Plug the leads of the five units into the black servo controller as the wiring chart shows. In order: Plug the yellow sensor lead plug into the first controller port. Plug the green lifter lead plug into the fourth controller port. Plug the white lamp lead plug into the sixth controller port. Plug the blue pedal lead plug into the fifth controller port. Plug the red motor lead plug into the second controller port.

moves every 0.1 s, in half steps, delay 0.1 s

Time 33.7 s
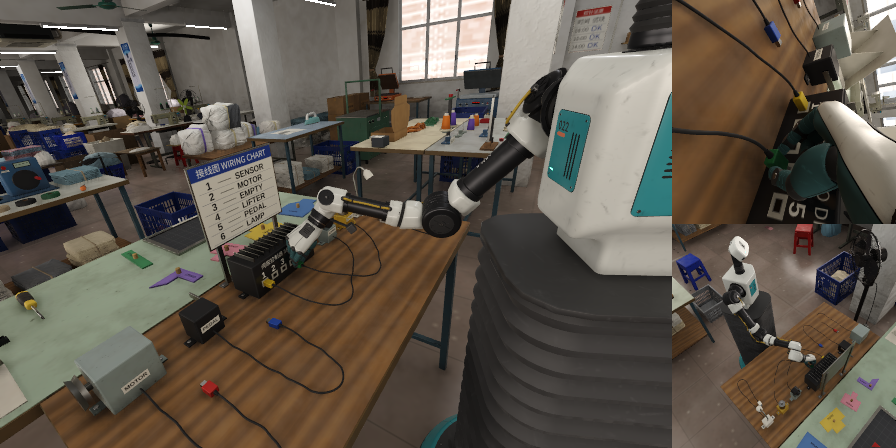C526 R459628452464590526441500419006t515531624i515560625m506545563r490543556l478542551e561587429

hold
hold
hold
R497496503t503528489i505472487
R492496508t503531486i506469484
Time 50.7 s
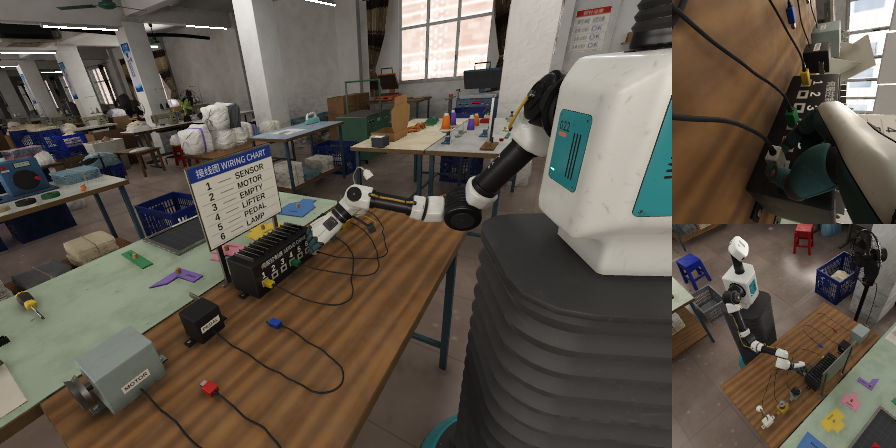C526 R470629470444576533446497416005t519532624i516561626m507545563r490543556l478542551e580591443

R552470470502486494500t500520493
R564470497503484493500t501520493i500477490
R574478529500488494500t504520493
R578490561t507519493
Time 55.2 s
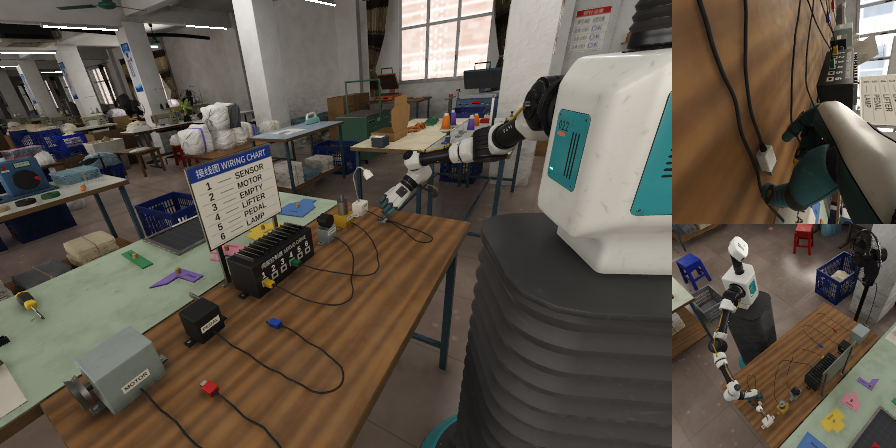C526 R539632535447579533448501415036t515511625i515582626m506543575r490541566l479539559e611557481

R502478490
R500488496500504500500
hold
hold
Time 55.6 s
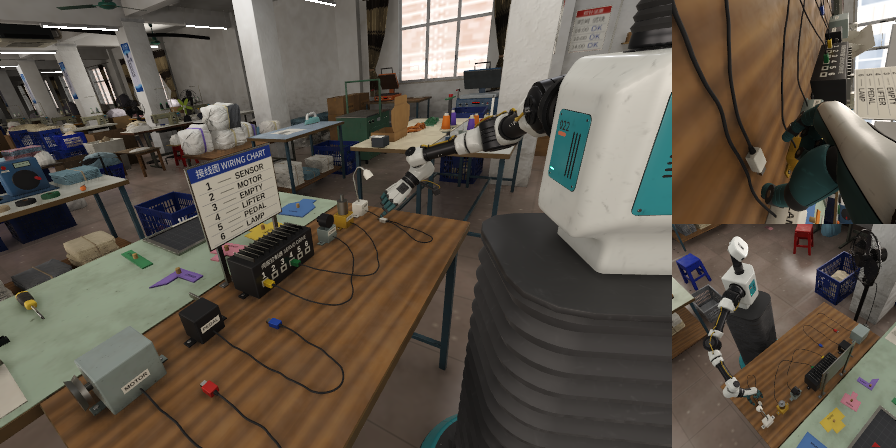C526 R540629533449579535444500417036t515511625i515582626m506543575r490541566l479539559e617549483

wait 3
R500494494
hold
hold
R500494496
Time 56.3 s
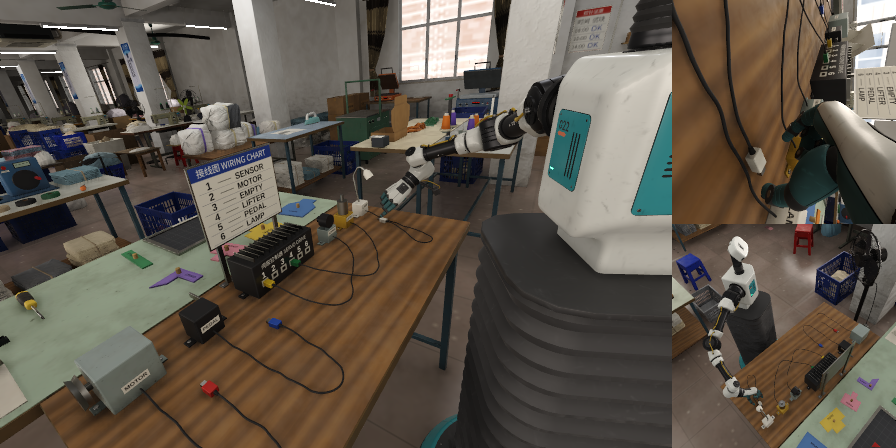C526 R540628533449578535444500417036t515511625i515582626m506543575r490541566l479539559e618549483

hold
hold
R498506495502506501500t500505500i500495500
R495516496502514501500t500511500i500489500
R493526495500522500500t500511500i500488500
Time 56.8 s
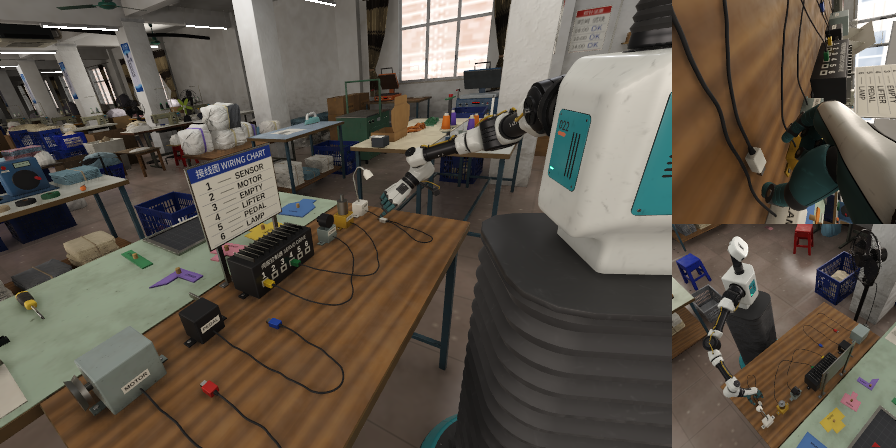C526 R539629533449578536442500419032t515514625i515579626m506543575r490541566l479539559e618549483

R491530496500526500500t500511500i500487500
R493532497500520500500t500511500i500487500
R494530500t500511500i500493500
R496516500t500505499i500494499
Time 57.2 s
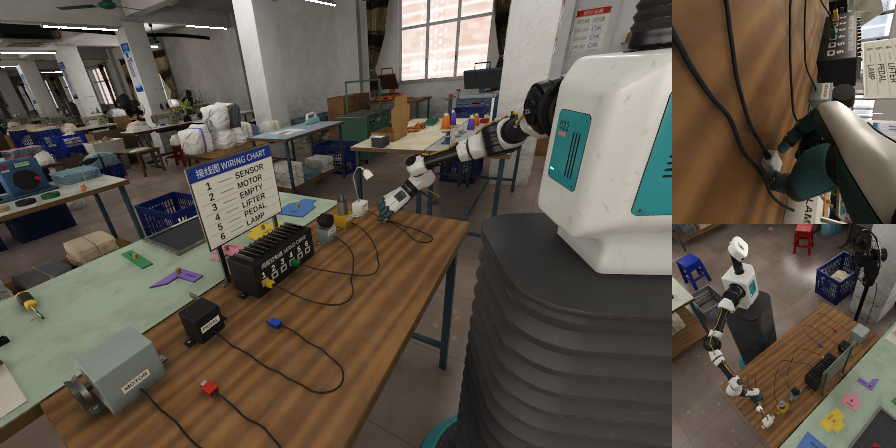C526 R538636533455578543431500428010t515528625i515563626m506543574r490541566l479539559e619553481

R497506497
Rt502509497i502488497m500500498r500500499l500500499
Rt503517495i503482494m500500497r500500497l500500497
Rt504522493i504479492m500500497
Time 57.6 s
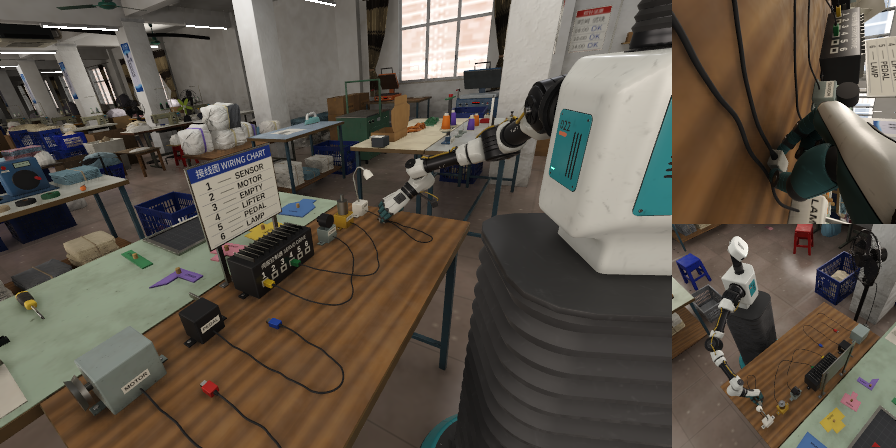C526 R538637534455578543431500428007t513530624i516560626m506543573r490541565l479539559e618556480

Rm500500497r500500497l501501497
R501500498501500498500m500500497r500500497
Rm500500497l501501498
Ri502480492m500500497r500500497l500500498
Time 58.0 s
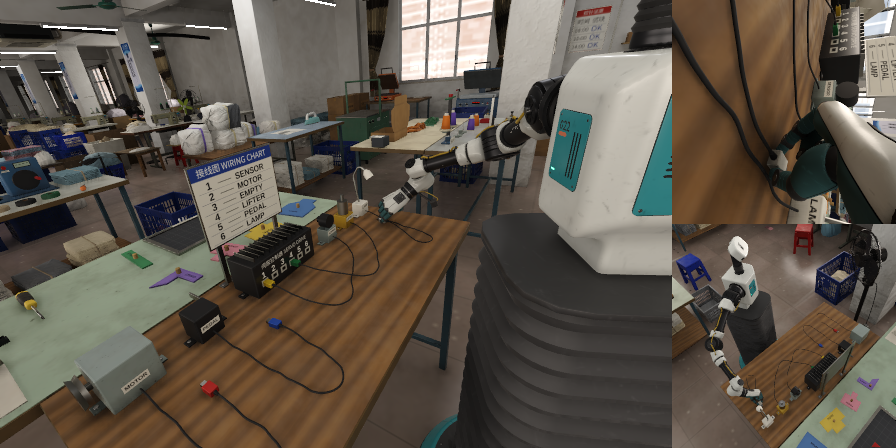C526 R537637534455578543431500428006t514531624i517560626m506543569r490541561l479540555e618556480

hold
R498492495m500500497r500501497l500500498
R494476489500498500500
R482464475499492502500m500500497r500501498l500501498
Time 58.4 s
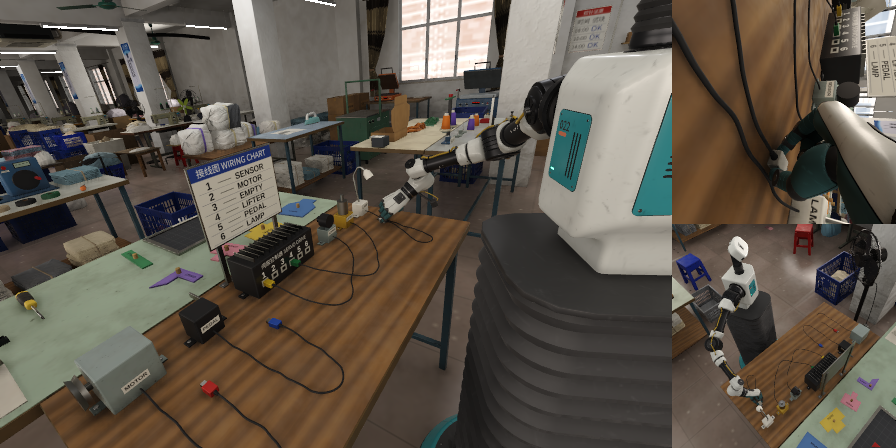C526 R537637533455578543431500428006t513530624i516559625m506544566r490541558l479540553e618556480

R470458457499484502500
R458460441497480501500
R453460437497480501500m500501499r499501499l500501499
R449468431497482501500
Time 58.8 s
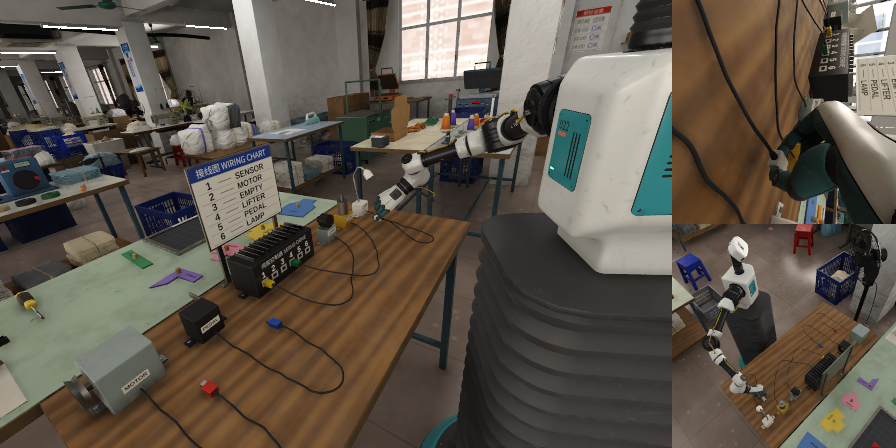C526 R532631527451578539437499422006t513530624i516559625m506544564r490542557l478541551e620550482

R443474424499488502500
R436484416499494502500
R432488410
R430490409500498500500
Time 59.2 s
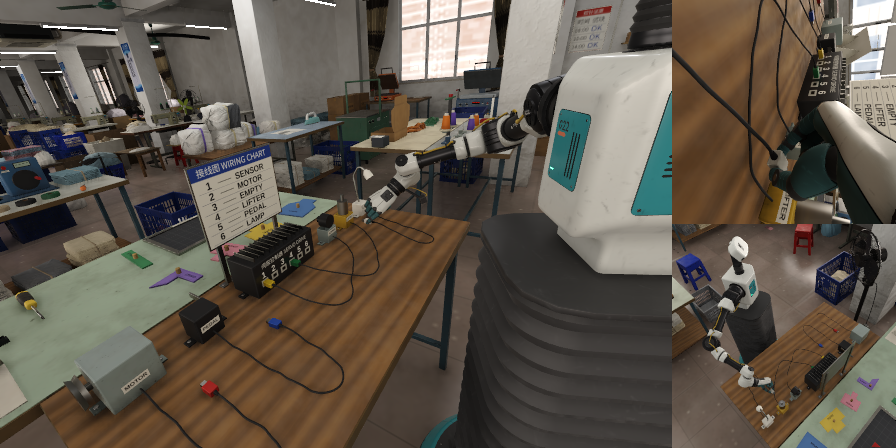C526 R520626510447578533444498417006t513530624i516559625m506545563r490542556l478542551e620551482

R430490409
R430492409
R430492409
R430492409
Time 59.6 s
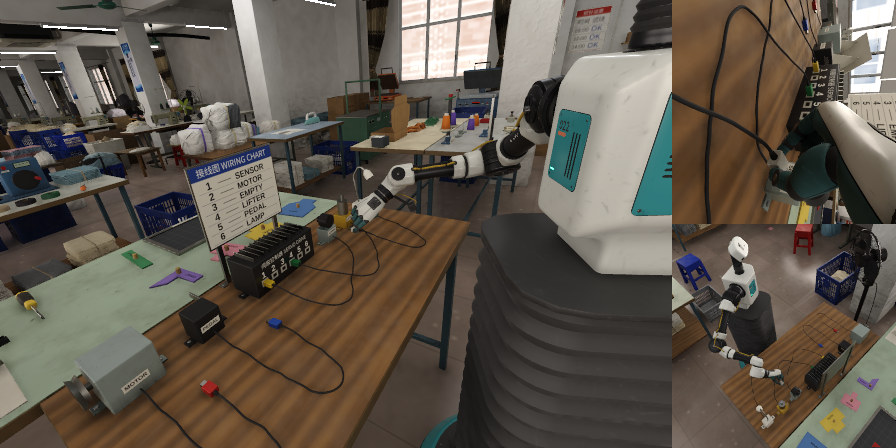C526 R506625492447578532445498417006t513530624i516559625m506545563r490542556l478542551e618566475

R432492410
R430492409
R430490409
R431494417
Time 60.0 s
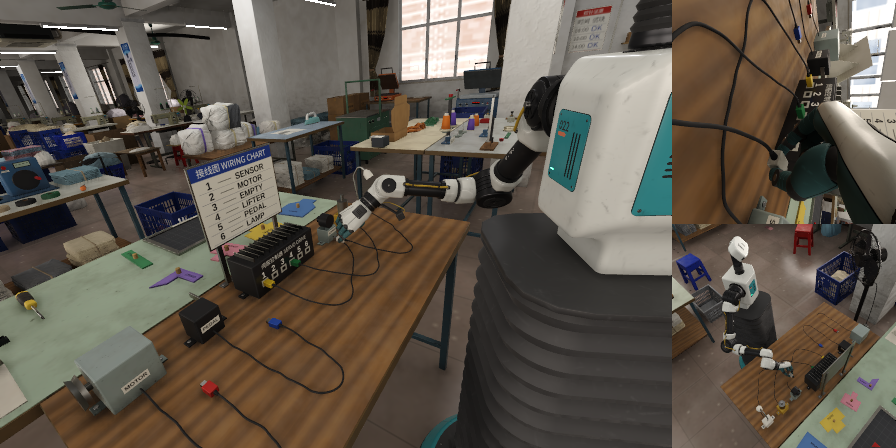C526 R492624475447578533445498417006t513530624i516559625m506545563r490542556l478542551e607584460

R431502427
R433514452
R441524486
R454526511
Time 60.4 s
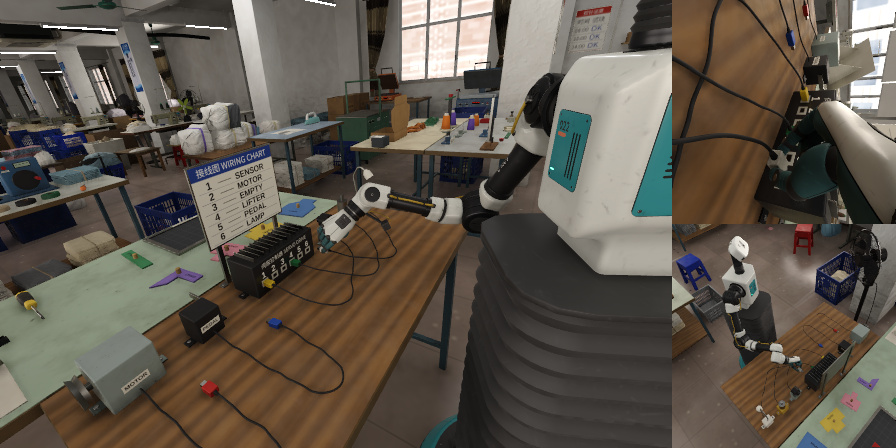C526 R479626463447578533445498417006t513530624i516559625m506545563r490542556l478542551e592594443

R465516520
R478504517
R491498507
hold
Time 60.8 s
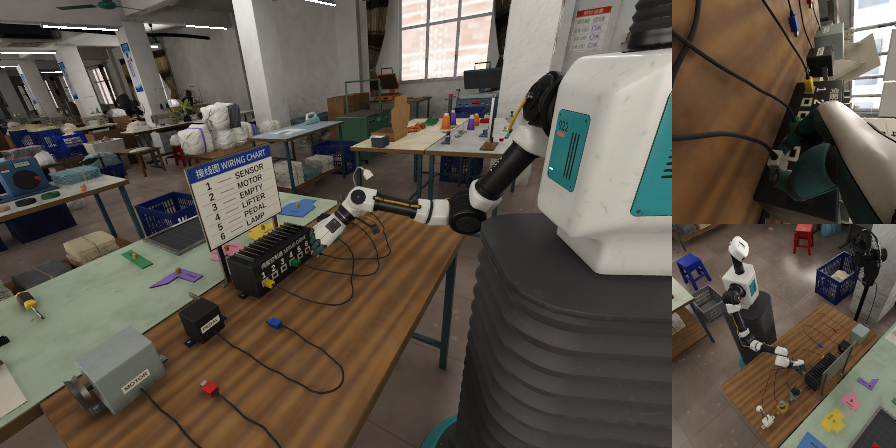C526 R472629466447578533445498417006t513530624i516559625m506545563r490542556l478542551e583593441

hold
hold
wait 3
R502498501
hold
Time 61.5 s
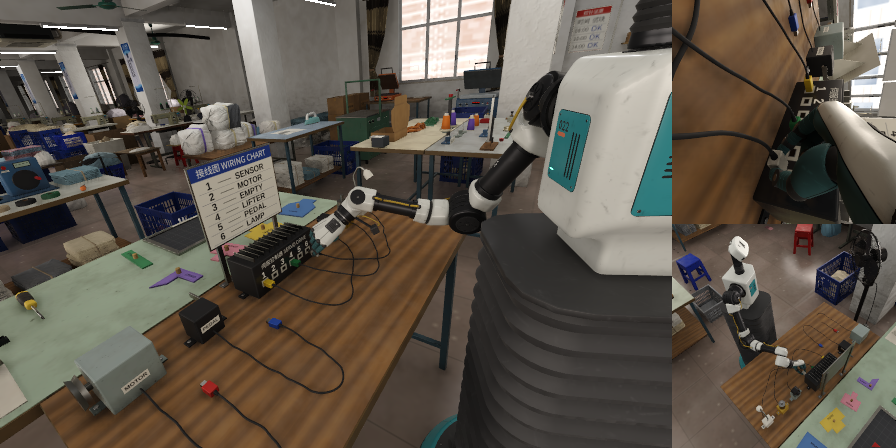C526 R472629466447578533445498417006t513530624i516559625m506545563r490542556l478542551e582592441

hold
hold
R497494503
R492492508
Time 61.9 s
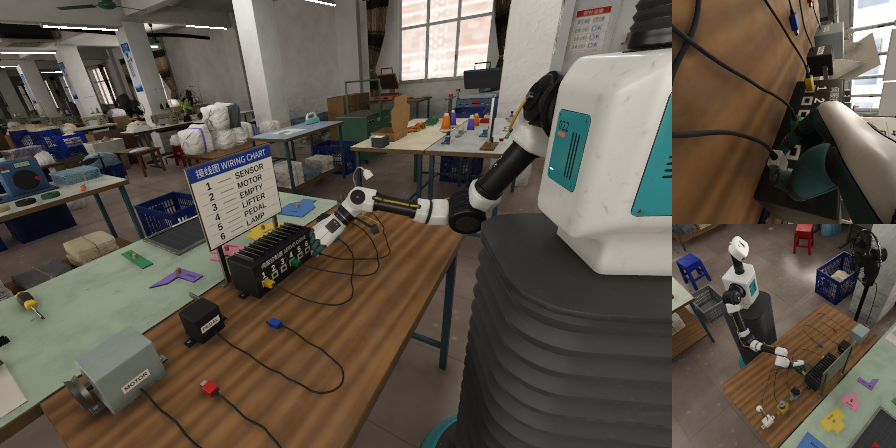C526 R472630467447578533445498417006t513530624i516559625m506545563r490542556l478542551e582592442

R492494508
R493496506
R494496504
R493494501
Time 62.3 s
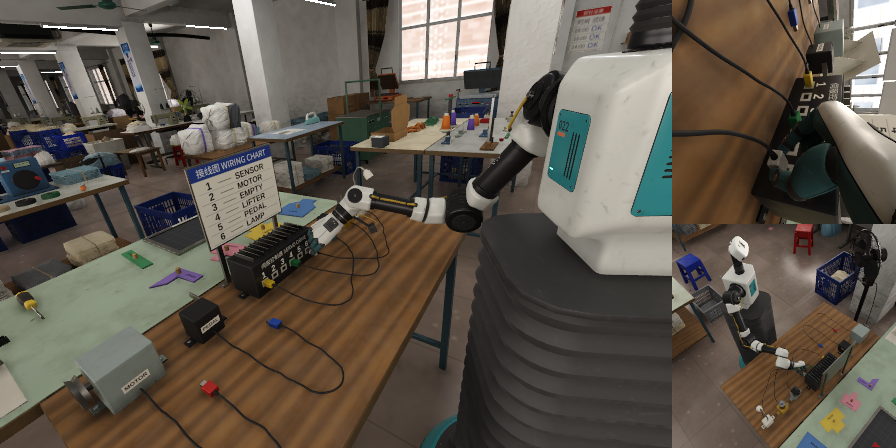C526 R471629468447578533445498417006t513530624i516559625m506545563r490542556l478542551e580591442

R496496500
hold
hold
hold
R494496504t503530488i505472487r500501500
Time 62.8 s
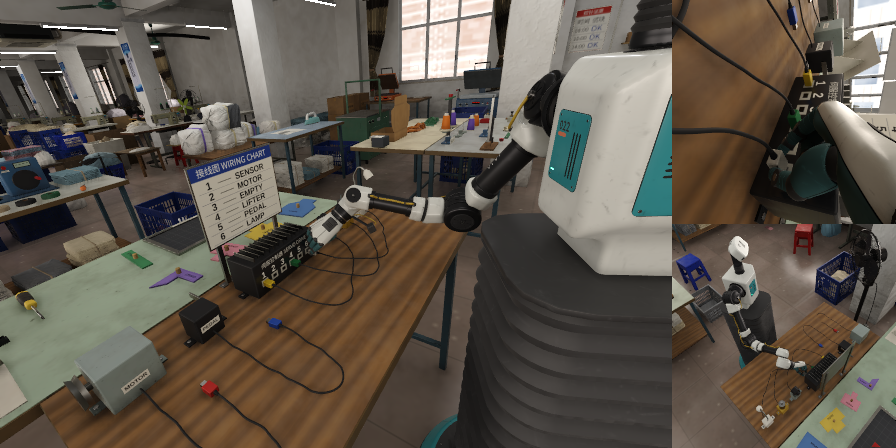C526 R470629469447578533445498417007t514530624i516559625m506545563r490542556l478542551e579591442

R491494507t504533486i506469484
R487494510t504534485i506468483
R486494512
R486496512
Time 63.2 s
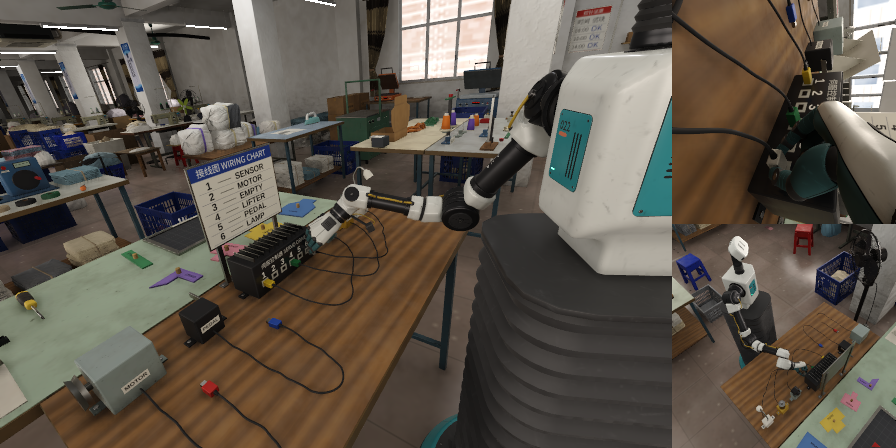C526 R469629470447579532445498417006t514531624i517559625m506545563r490543556l478542551e578590442

R484494513
R484496513
R486496512
hold
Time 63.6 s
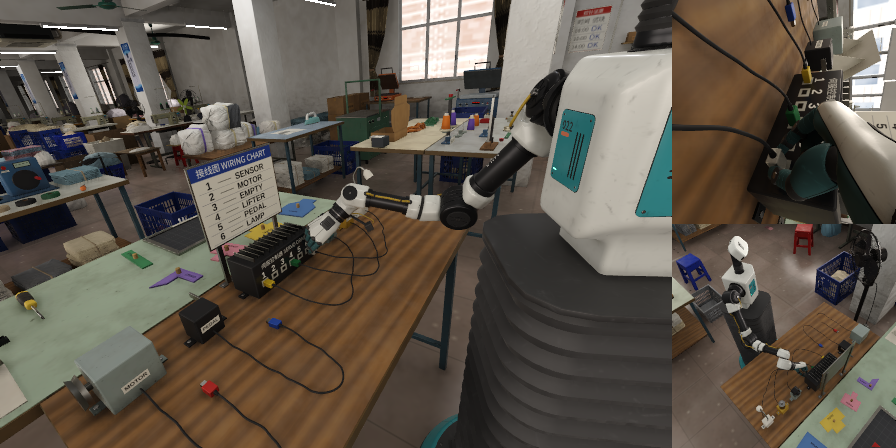C526 R469629470448579532445497416005t516532624i517560625m506545563r490543556l478542551e576589443

hold
R485496515
R482496516
hold
R488496512
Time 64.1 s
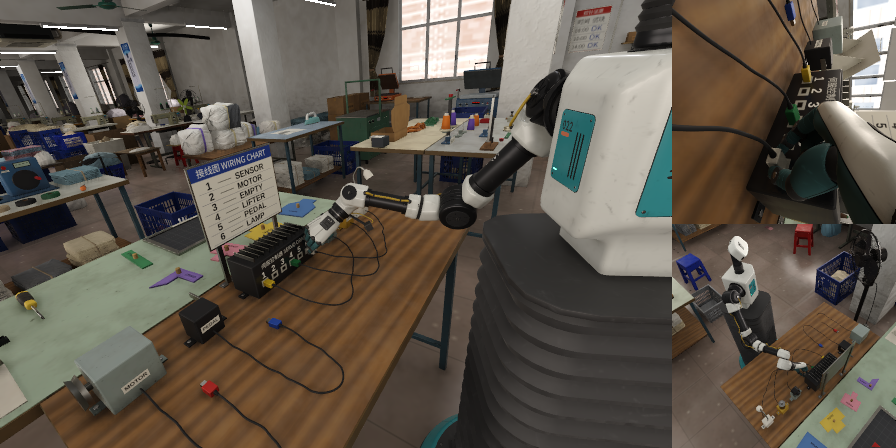C526 R468629470447579532445497416005t516532624i517560625m506545563r490543556l478542551e575589443

hold
hold
R492496508t501517494i502482493
R497494503t500499500i500499500
R501492498t500498500i500502500
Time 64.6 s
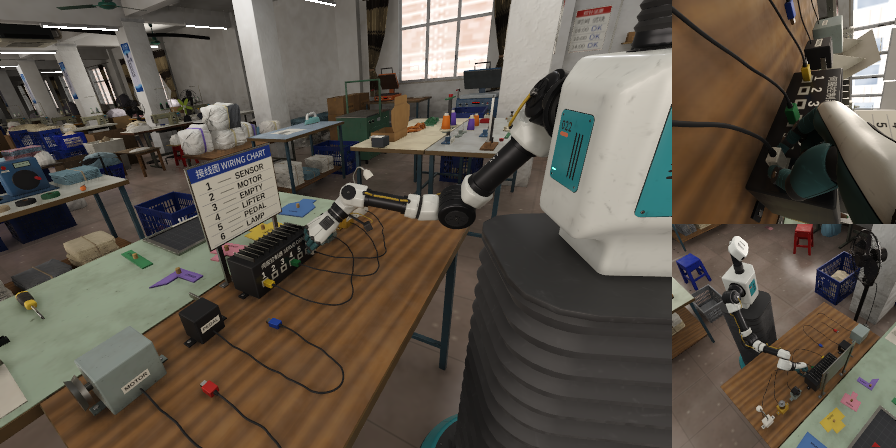C526 R468629471447579532445497416006t516532624i517561626m506545563r490543556l478542551e575589443

R505488493502502501500t500496500i500503500
R515470485t499490500i500509499m500499503r500499502l500499501
R527454477503502499500t499479500i499523498m500500506r500500504l501497503
R538448473503510499500t499481500i499520499m500500506r500499504l500499504
